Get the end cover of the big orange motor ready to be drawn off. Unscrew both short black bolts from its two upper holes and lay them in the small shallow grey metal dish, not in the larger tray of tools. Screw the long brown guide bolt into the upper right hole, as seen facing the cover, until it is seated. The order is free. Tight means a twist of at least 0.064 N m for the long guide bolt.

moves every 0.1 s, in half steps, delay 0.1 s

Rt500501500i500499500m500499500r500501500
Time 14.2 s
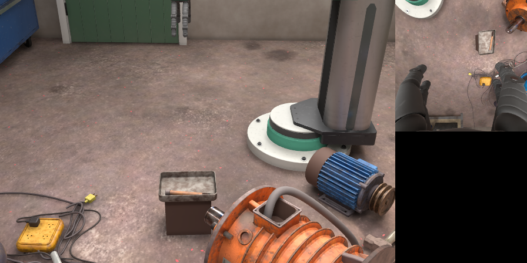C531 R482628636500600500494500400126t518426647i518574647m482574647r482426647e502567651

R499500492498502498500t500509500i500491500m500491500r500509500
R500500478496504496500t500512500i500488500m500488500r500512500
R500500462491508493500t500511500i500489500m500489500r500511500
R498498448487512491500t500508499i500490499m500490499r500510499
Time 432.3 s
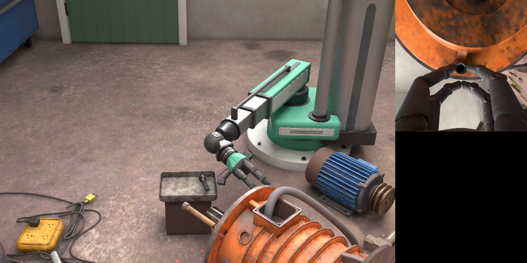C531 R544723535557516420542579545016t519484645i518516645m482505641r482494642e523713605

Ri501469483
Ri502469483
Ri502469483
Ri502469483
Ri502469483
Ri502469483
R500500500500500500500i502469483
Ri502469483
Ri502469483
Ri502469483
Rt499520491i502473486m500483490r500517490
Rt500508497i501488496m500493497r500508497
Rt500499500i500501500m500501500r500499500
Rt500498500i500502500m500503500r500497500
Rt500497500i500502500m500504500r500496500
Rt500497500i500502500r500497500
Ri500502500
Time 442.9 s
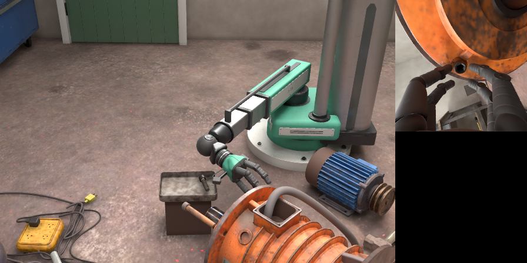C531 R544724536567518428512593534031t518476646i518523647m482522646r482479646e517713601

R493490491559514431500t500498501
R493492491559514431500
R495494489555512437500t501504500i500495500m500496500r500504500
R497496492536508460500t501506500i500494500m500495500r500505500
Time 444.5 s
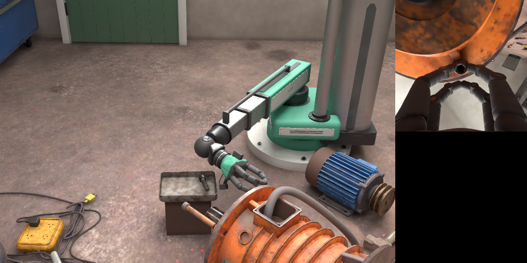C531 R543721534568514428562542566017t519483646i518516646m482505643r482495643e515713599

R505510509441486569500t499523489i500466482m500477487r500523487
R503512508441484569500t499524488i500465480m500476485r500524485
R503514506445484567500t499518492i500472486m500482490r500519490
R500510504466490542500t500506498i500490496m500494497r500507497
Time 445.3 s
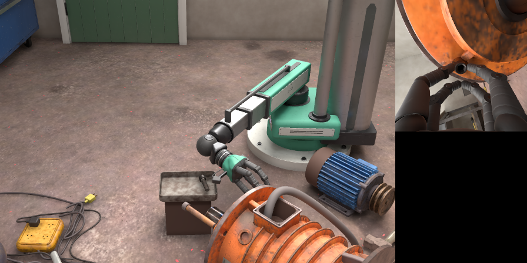C531 R544724536567519428502596527021t519482646i518519647m482507643r482493644e517713601

Rt500495501i500504500m500510502r500490502
Rt499494501i500503500m500511503r500489503
Rt499493501m500510503r500490502
Rm500507502r500493501
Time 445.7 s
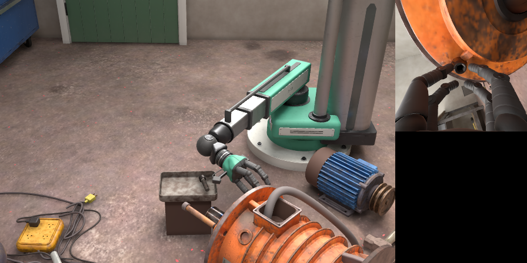C531 R544725536567519428502596527027t519479646i518522647m482515645r482485645e517713601

R502498498504502496500t499494501
R500494498523506471500
R498490496546512445500t500495502
R495490492557514433500
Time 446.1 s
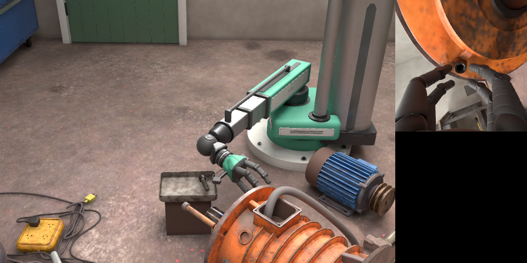C531 R544724536567518428512593534032t518475646i518522647m482521647r482479646e517713601

R493490491559514431500
R493492489559514431500
R495494489555512437500t500505500i500496500m500496500r500503501
R497496494534508462500t500507499i500495500m500495500r500504501
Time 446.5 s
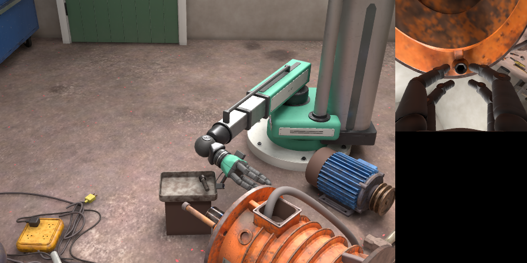C531 R543722534568514428557552564035t518472648i518522647m482522647r482478646e515713599

R500498498513502487500t500508499i500495500m500495500
Rt500507499i500495500m500495500r500505500
Rt500506500i500495500m500495500r500506500
Rt500505500i500499500m500495500r500506500
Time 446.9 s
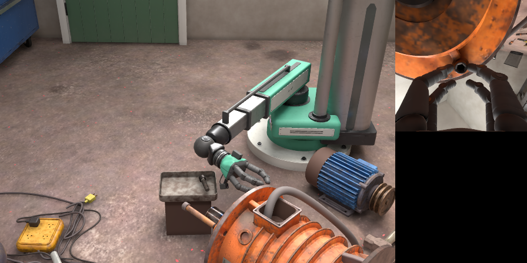C531 R542721534568513428566531568022t518480647i518518647m482517647r482482647e515713599

Rt501500500m500495500r500506500
Rt500506497i500490496m500493497r500506497
Rt500515493i500476489m500481490r500518491
Rt500524489i500465482m500472483r500528483
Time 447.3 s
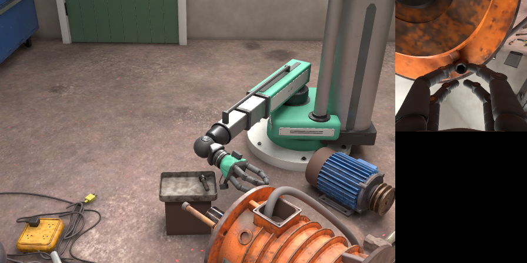C531 R542721534568513428566531568020t519482647i518518647m482511646r482489647e515713598

R500500500496500504500m500477486
R502504504475496529500t500524488i500464480m500476485r500525484
R507506509452490556500
R507508509441486567500r500524485
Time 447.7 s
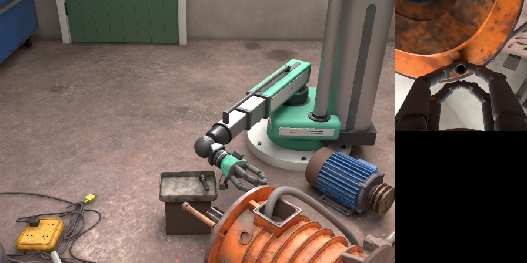C531 R543721534568514428562542566017t519484646i518516646m482504643r482494643e515713599

R505510509441486569500
R505512508441486569500
R503514506447484566500t499518492i500472486m500482489r500519489
R500510504466490542500t500506498i500489496m500493497r500507497
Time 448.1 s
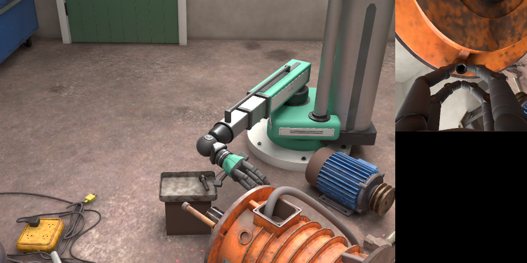C531 R544723535567517428521589540016t519485646i518517647m482504643r482494643e517713600

Rt500499500i500500499m500501500r500499500
Rt500498500i500501499m500502500r500498500
Rt500497500i500502499m500503500r500497500
Rt500496500i500503500m500504500r500497500
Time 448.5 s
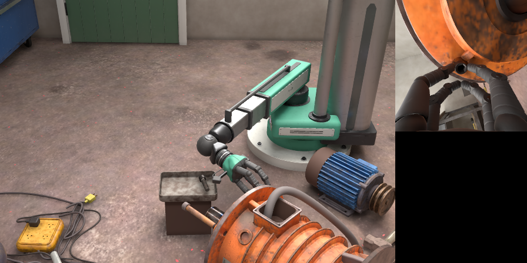C531 R544724536567518428502596527021t519482646i518519647m482506643r482492644e517713601

Rt499494501i500504500m500511502r500490502
Rt499494501i500503500m500512503r500489502
R502500500t499493501i500501500m500511503r500490502
hold
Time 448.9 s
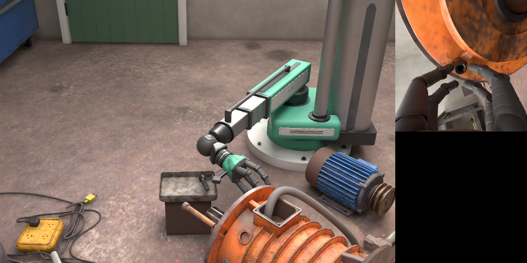C531 R544725536567519428502596527027t519479646i518522647m482515645r482485645e517713601

R502500498504500496500t500494501m500504501r500496501
R500494498525506471500t500494502
R498490496546512445500
R495490492557514433500
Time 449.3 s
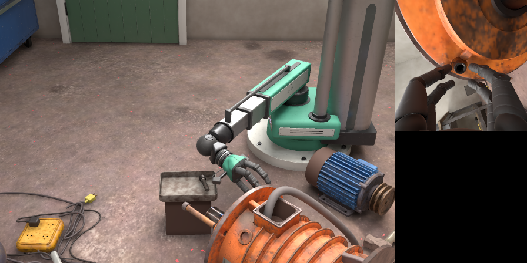C531 R544724536567518428512593534031t518475646i518522647m482521646r482479646e517713601

R493490491559514431500
R493492489559514431500t500499500
R495494489555512437500t500505500i500495500m500496500r500504500
R497496492536508460500t500507499m500495500
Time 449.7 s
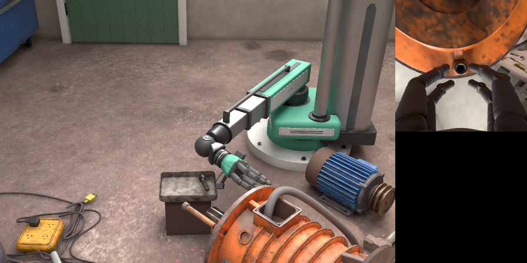C531 R543722534568514428557552564035t518471648i518522647m482522647r482478646e515713599

Rt500507499i500495500m500495500r500504500
Rt500507499i500494500m500495500r500504500
Rt500505500i500499500m500495500r500504500
Rt500505500m500495500r500504500
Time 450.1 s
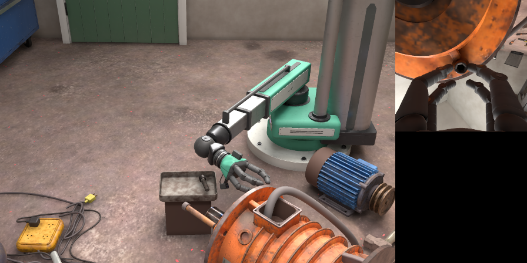C531 R542721534568513428567531568023t518479647i518518647m482517647r482482646e515713599

Rt501500500i500500499m500495500r500504500
Rt500499500r500504500
R500502500r500505500
Rt500505499i500493498m500495498r500505499
